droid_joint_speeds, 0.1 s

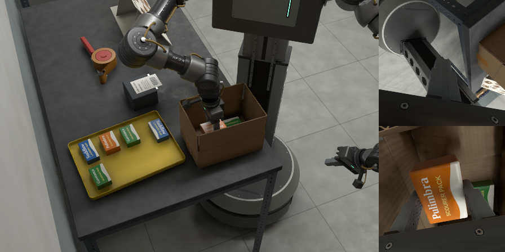R joints 85 14 -123 122 -57 -26 -116, 363 -106 136, 5 11 -99, -79 -60 -11, 56. L joints 48 56 -81 85 -61 24 110, 368 318 83, -27 -64 -72, 7 -76 65, 0. Torso joints 872. Base. Camera 1387 128 1397, -61 -19 -77, -28 96 -2

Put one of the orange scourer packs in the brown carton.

[-0.38, 0.17, -0.07, -0.37, 0.41, -0.27, -0.66, 0.55, 0.01, -0.01, 0.00, -0.01, -0.01, 0.00, 0.01, 1.00, 0.001, 0.000, 0.000, 0.00]
